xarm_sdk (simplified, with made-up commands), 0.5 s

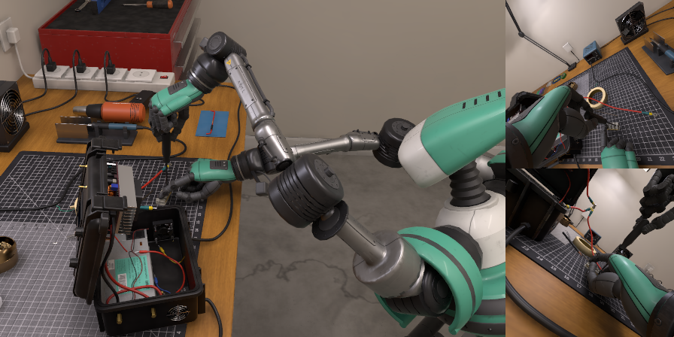R 646 361 -7, 33 40 -86, 54 66 52, 0, tips 33 78 94, 29 110 121, 5 40 64, -10 37 59, -22 37 55. L 679 377 160, 5 7 -100, -48 -87 -9, 2, tips 16 -37 124, 15 -63 125, 7 -45 63, -10 -43 56, -22 -42 51. Camera -68 869 685, 58 -58 -56, -69 -72 3
right.set_servo_cartesian([645.9, 361.0, -6.8, 148.9, 0.2, 140.5])
right.set_gripper_position(0)
right.move_thumb(32.6, 77.9, 94.2)
right.move_index(28.8, 109.8, 121.3)
right.move_middle(5.4, 40.4, 64.2)
right.move_ring(-10.2, 37.3, 58.9)
right.move_little(-22.2, 37.1, 54.7)
left.set_servo_cartesian([679.4, 376.8, 160.3, -174.7, -0.7, -28.9])
left.set_gripper_position(21)
left.move_thumb(16.0, -36.8, 123.8)
left.move_index(15.2, -62.9, 125.4)
left.move_middle(6.8, -45.3, 62.9)
left.move_ring(-10.5, -42.5, 56.1)
left.move_little(-21.9, -41.6, 51.2)

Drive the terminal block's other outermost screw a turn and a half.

right.set_servo_cartesian([646.3, 360.7, -10.5, 149.6, 0.4, 140.4])
right.move_thumb(31.9, 78.4, 94.0)
right.move_index(28.5, 103.0, 124.0)
right.move_middle(5.4, 40.4, 64.1)
right.move_ring(-10.2, 37.4, 58.7)
right.move_little(-21.7, 36.8, 55.1)
left.set_servo_cartesian([679.8, 377.5, 152.9, -174.8, -0.7, -28.9])
left.set_gripper_position(0)
left.move_thumb(18.4, -56.3, 115.9)
left.move_index(18.4, -43.9, 118.7)
left.move_middle(6.7, -44.6, 63.7)
left.move_ring(-10.2, -42.4, 56.1)
left.move_little(-21.3, -41.1, 51.9)
